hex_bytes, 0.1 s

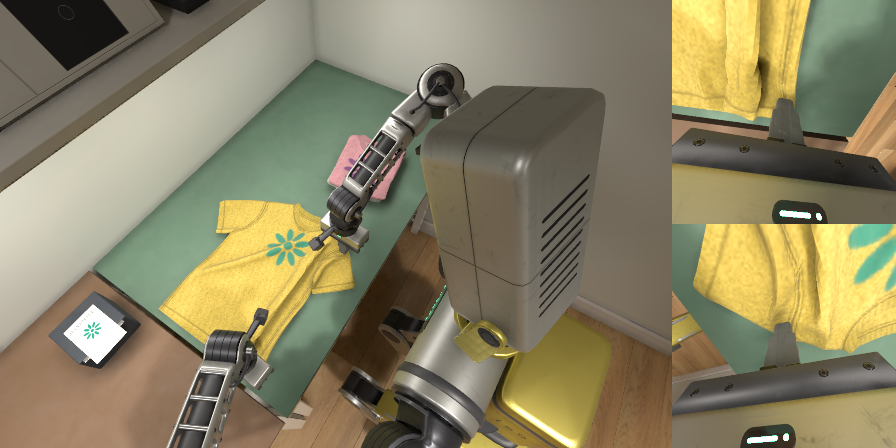R 6 800 400, -1 100 0, -81 -1 59, 0. L -194 800 111, 0 100 1, 81 1 -59, 0. Base. Camera 1595, -2 86 51, 100 2 0

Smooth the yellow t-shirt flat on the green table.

7FF7EB7F97FF7F1800FED7FF81F7FA7F97FD806FF9800800800
